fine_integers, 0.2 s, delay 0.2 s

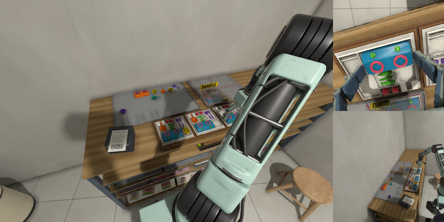R 369 -433 45, 14 -1 -99, 1 100 -1, 111. Base. Camera -3 108 602, 67 -23 -70, -33 -94 0
36867,-43333,4485,200,29997,-111,11105,0,0,0

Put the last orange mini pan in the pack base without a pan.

37720,-42738,6618,205,29994,-123,7105,-6,-20,1
